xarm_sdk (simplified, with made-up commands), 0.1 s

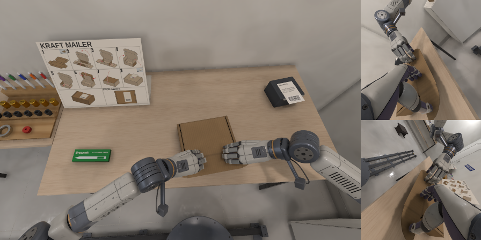R 428 -130 80, 29 13 -95, -13 99 9, 80, tips 15 -1 125, 21 94 125, 4 95 125, -12 95 121, -28 96 107. L 404 61 74, 31 -5 -95, -13 99 -9, 80, tips 15 0 125, 21 -94 125, 4 -94 126, -12 -95 121, -28 -96 107. Base. Camera 253 86 728, 47 -1 -88, -5 -100 -2
right.set_servo_cartesian([427.6, -130.4, 79.7, 174.3, 17.8, -174.0])
right.set_gripper_position(710)
right.move_thumb(15.1, -0.8, 124.5)
right.move_index(21.3, 94.2, 125.4)
right.move_middle(3.7, 94.7, 124.8)
right.move_ring(-12.1, 94.9, 121.3)
right.move_little(-27.5, 95.7, 106.7)
left.set_servo_cartesian([403.7, 61.3, 74.4, -174.4, 17.2, -171.0])
left.set_gripper_position(705)
left.move_thumb(15.1, 0.4, 124.6)
left.move_index(21.3, -94.2, 125.2)
left.move_middle(3.6, -94.2, 125.6)
left.move_ring(-12.1, -95.0, 121.2)
left.move_little(-27.9, -96.2, 106.5)
base.move(0.0, 0.0, 0.0)

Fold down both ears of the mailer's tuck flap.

right.set_servo_cartesian([428.8, -128.9, 67.9, 164.6, 17.4, -177.1])
right.set_gripper_position(705)
right.move_thumb(15.2, -0.7, 124.6)
right.move_index(21.4, 94.3, 125.4)
right.move_ring(-12.1, 95.1, 121.3)
right.move_little(-27.6, 95.9, 106.7)
left.set_servo_cartesian([404.9, 60.1, 61.4, -164.8, 16.8, -168.2])
left.set_gripper_position(704)
left.move_thumb(15.3, 0.4, 124.7)
left.move_index(21.9, -93.5, 125.4)
left.move_ring(-12.1, -95.2, 121.2)
left.move_little(-28.0, -96.2, 106.6)
base.move(0.1, -0.2, 0.0)
